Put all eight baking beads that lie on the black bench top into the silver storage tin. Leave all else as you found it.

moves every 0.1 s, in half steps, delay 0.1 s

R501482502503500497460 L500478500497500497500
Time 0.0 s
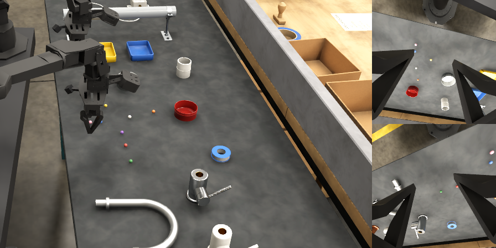C537 R455710523499600499485501599066 L438699583499600501486499599066

R514490504503492497460
R536502509505482496460
R558514513505470496488
R575524515505462495500
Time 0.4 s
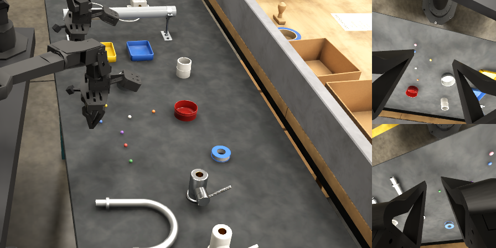C537 R457711523500600499480501598024 L438699583499600501486499599066

R581530515505458495500
R585534514505456495500
R587538513505456495500
R585542516505458495500
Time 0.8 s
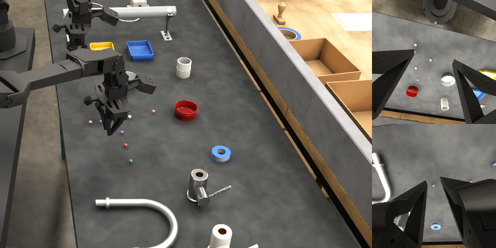C537 R468717525500600500457500590024 L438699583499600501486499599066

R579546515505460495500
R571548516505464495500
R555550512505472496500
R540552510503480497500
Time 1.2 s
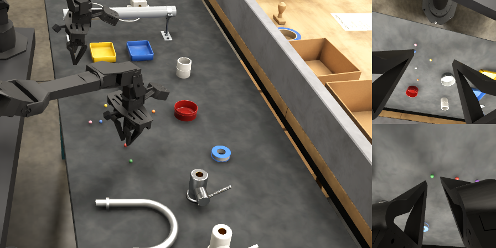C537 R479726527501600501438500578024 L438699583499600501486499599066

R524546506504490499500
R514532504
R507516502
hold
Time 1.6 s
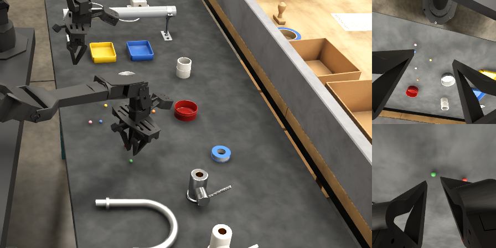C537 R482734527501600502433499574024 L438699583499600501486499599066

hold
hold
hold
R502512499501502498500
R499530498
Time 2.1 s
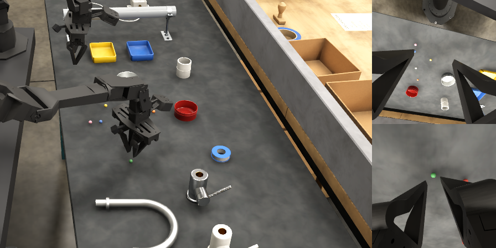C537 R482735527501600502433499574024 L438699583499600501486499599066

R499536498
R499532498
hold
R502506501
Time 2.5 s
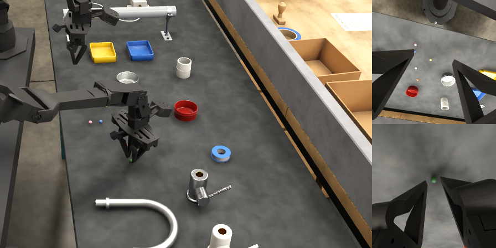C537 R482740527501600502433499575024 L438699583499600501486499599066

hold
hold
R502494501501500498476
hold
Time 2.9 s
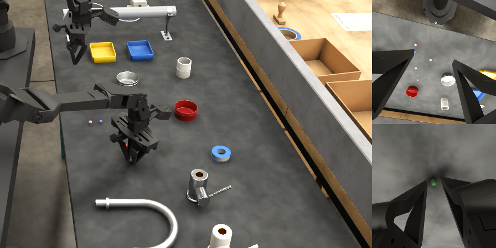C537 R482742527501600502433499575024 L438699583499600501486499599066

hold
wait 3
R501454512505498495500
R498420523506496492500
R484396540508490492500
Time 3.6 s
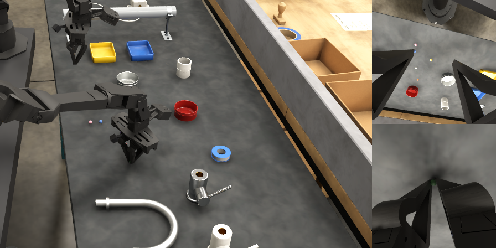C537 R482742527501600502433499575008 L438699583499600501486499599066

R469388559509486489500
R449410578510480491500
R432442592507476494500
R423464598505474495500
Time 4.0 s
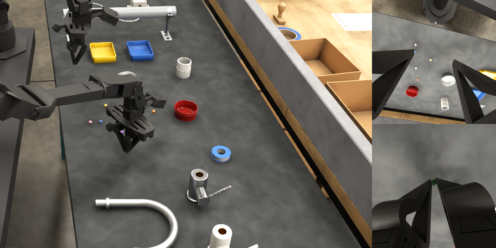C537 R477735532501600502429500571008 L438699583499600501486499599066

R419482597503474497500
R427496587501476498500
R439502573501480498500
R458502557503486497500
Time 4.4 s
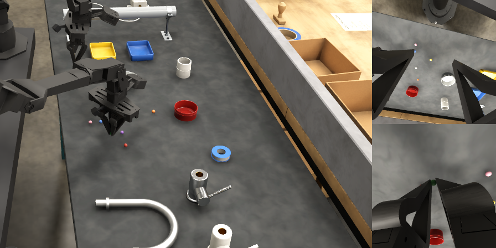C537 R465733546501600502420500560008 L438699583499600501486499599066

R472502541503490497500
R486502525
R497500513503498497500
hold
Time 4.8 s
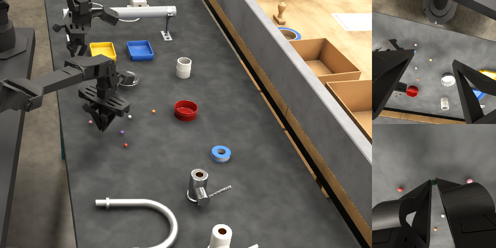C537 R459736552501600502417500555008 L438699583499600501486499599066

R504492505
hold
hold
R500506500502500499500
R499520498
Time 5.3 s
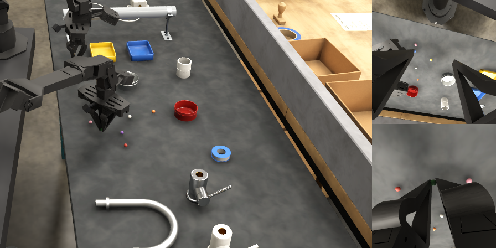C537 R459737553502600503416500555008 L438699583499600501486499599066

R499524498500500500500
R502520499
R502510501
R502502501502500499512
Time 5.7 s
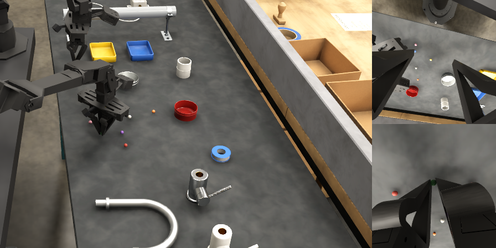C537 R459740552502600502416500555008 L438699583499600501486499599066

hold
hold
hold
R502484501
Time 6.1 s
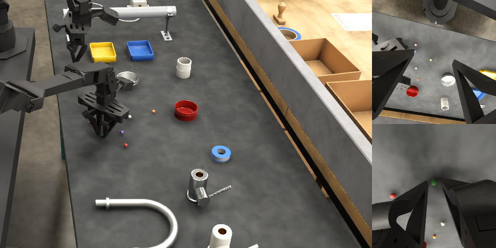C537 R459742552501600502416500555020 L438699583499600501486499599066

R505442505505500496500
R505396505509500493500
R503362497510502493500
R499340482
R484340450514504492500
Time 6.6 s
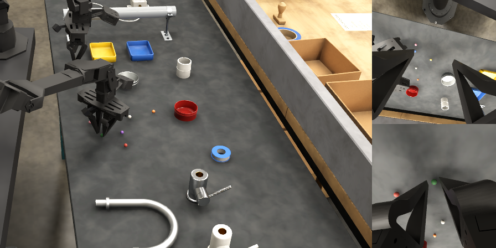C537 R458738551500600500416500555020 L438699583499600501486499599066

R471356419512506492500 L501484498495502497460
R454384388510508493500 L506492490496512495460
R447406376509508493540 L513500480496526495467
R443424370509508495540 L521510471498538494500
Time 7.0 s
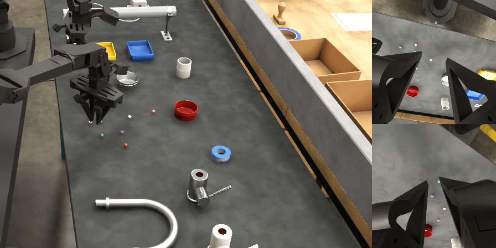C537 R454721542502600502418500557020 L438699583499600501487499599028

R443436369509508495537 L524516466498546492500
R447446378507508496500 L523520464498548492500
R453452391507508496500 L523520463498550492500
R463460413 L523522463498550492500
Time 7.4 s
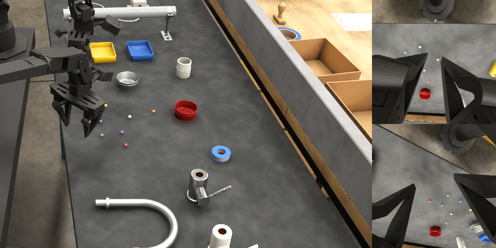C537 R446715522502600503420500560066 L441703579501600502510498600024

R474466435 L523524463497550490500
R484472459 L525526462497548490500
L525528462497548490500
L525532462498548492500
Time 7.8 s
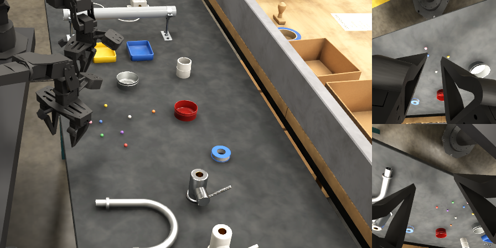C537 R441713510502600503421500562066 L444709574503600502536497593024

L525536464498550492500
L525542464498550492500
L523548464497548490500
L521556465498544492500
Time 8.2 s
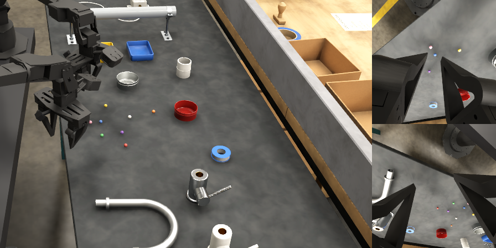C537 R440713509502600503421500562066 L448716570506600501560495580024

L519562470498540494500
L513566478499530496500
R502476499 L508560485497522497500
L504548491
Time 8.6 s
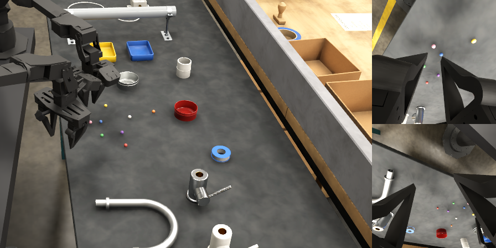C537 R440713509502600503421500562066 L450727566508600500576494564024

L501532496498504499500
L499514496
hold
hold
